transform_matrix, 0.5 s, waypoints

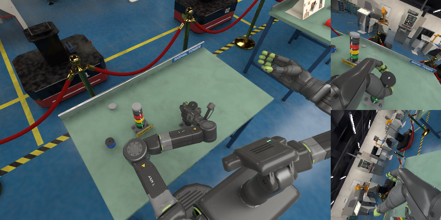R 293 -268 562, 80 59 7, 59 -76 -27, 96, tips 15 -12 123, 21 106 124, 4 106 125, -13 107 122, -28 104 102. L 456 -148 197, 48 -67 -56, -80 -59 2, 42, tips 15 -18 124, 24 -75 125, 7 -76 125, -10 -43 56, -22 -41 51. Base. Camera 78 272 970, 47 -31 -83, -54 -84 1
right matrix: 0.104 0.587 0.803 0.293 -0.254 -0.764 0.592 -0.268 0.962 -0.266 0.070 0.562; gripper: 0.096; thumb: 0.015 -0.012 0.123; index: 0.021 0.106 0.124; middle: 0.004 0.106 0.125; ring: -0.013 0.107 0.122; little: -0.028 0.104 0.102
left matrix: 0.347 -0.804 0.483 0.456 -0.439 -0.595 -0.673 -0.148 0.829 0.021 -0.560 0.197; gripper: 0.042; thumb: 0.015 -0.018 0.124; index: 0.024 -0.075 0.125; middle: 0.007 -0.076 0.125; ring: -0.010 -0.043 0.056; little: -0.022 -0.041 0.051
base: 0.000 0.000 0.000

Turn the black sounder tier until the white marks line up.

right matrix: 0.103 0.587 0.803 0.293 -0.253 -0.765 0.592 -0.268 0.962 -0.265 0.070 0.563
left matrix: 0.344 -0.804 0.484 0.456 -0.439 -0.594 -0.674 -0.148 0.830 0.019 -0.557 0.196; gripper: 0.027; thumb: 0.014 -0.042 0.118; index: 0.023 -0.063 0.123; middle: 0.006 -0.063 0.122; little: -0.021 -0.041 0.051
